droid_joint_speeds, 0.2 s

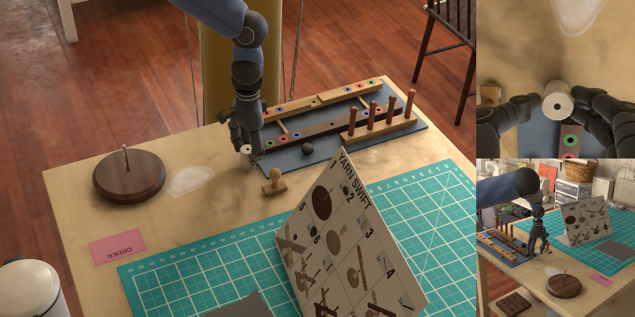R joints 109 24 -124 96 -62 14 -34, 811 -119 955, 1 0 -100, -97 -26 -1, 38, tips 0 -31 177, 15 30 178, -15 30 178. Torso joints 740. Base. Camera 2104 -316 2163, -72 9 -69, 15 99 -2

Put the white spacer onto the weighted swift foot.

[-0.01, 0.00, 0.00, 0.01, 0.00, -0.01, 0.01, 0.78, 0.000, 0.025, -0.010, 0.000, -0.018, -0.010, 0.000, -0.013, -0.010, 0.000, 0.000, 0.000, 0.00]
